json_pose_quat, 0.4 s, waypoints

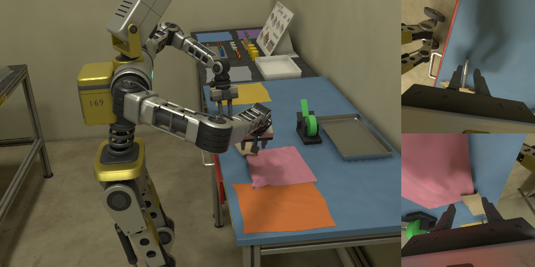R 441 -59 949, 0 57 -82, -100 0 0, 61. L 386 281 916, 4 -22 -97, 97 23 -1, 27. Base. Camera 198 -1478 1713, 4 90 -44, 100 -7 -6
{"right": {"position": [0.441, -0.059, 0.949], "rotation": [0.211, -0.674, 0.676, 0.211], "gripper": 0.061}, "left": {"position": [0.386, 0.281, 0.916], "rotation": [0.087, 0.617, 0.779, -0.074], "gripper": 0.027}, "base": [0.000, 0.000, 0.000]}

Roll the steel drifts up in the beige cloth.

{"right": {"position": [0.441, -0.058, 0.949]}, "left": {"position": [0.377, 0.291, 0.911], "rotation": [0.024, 0.594, 0.804, -0.017]}}
